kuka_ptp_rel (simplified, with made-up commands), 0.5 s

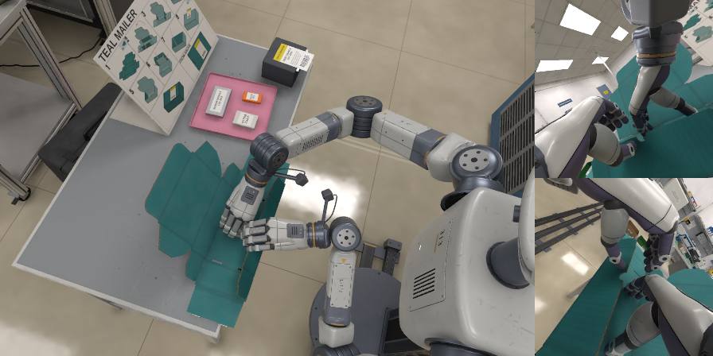R joints 56 35 -57 99 79 -68 -40, 540 -62 16, 19 1 -98, 3 100 2, 91, tips 14 -8 124, 19 99 125, 4 98 126, -12 100 122, -28 99 105. L joints 22 0 -62 116 -58 -98 56, 491 -6 70, 64 20 -74, -71 -23 -67, 34, tips 17 -26 124, 21 -75 126, 4 -75 125, -12 -74 122, -27 -77 110. Torso joints 587. Base. Camera 435 288 994, 7 -44 -89, -95 -30 7

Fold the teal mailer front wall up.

R: GRIP(76.4)
L: PTP_REL {A1 -4.63, A2 2.59, A3 -1.73, A4 10.22, A5 1.65, A6 -3.87, A7 -4.04}
L: GRIP(54.6)
L: SET_thumb({thumb_x -2.7, thumb_y 4.8, thumb_z -0.2})
L: SET_ring({ring_x 0.0, ring_y -1.3, ring_z 0.1})
